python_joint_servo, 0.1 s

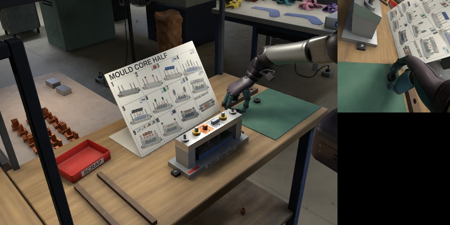R joints 35 106 71 27 -40 64 -93, 689 -121 17, 0 0 -100, 37 93 0, 37, tips 15 21 124, 23 73 125, 6 73 125, -10 40 66, -22 39 60. Torso joints 881. Base. Camera -212 664 702, 76 -41 -50, -50 -87 -6
arm.servo_j([0.604, 1.842, 1.243, 0.468, -0.694, 1.111, -1.621])
arm.gripper.move(0.037)
arm.move_thumb(0.015, 0.021, 0.124)
arm.move_index(0.023, 0.073, 0.125)
arm.move_middle(0.006, 0.073, 0.125)
arm.move_ring(-0.010, 0.040, 0.066)
arm.move_little(-0.022, 0.039, 0.060)
torso.move(0.881)
base.move(0.000, 0.000, 0.000)

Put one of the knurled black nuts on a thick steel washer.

arm.servo_j([0.604, 1.842, 1.243, 0.469, -0.694, 1.111, -1.621])
arm.gripper.move(0.028)
arm.move_thumb(0.015, 0.025, 0.124)
arm.move_index(0.023, 0.069, 0.125)
arm.move_middle(0.006, 0.069, 0.125)
arm.move_ring(-0.011, 0.040, 0.066)
arm.move_little(-0.021, 0.039, 0.060)
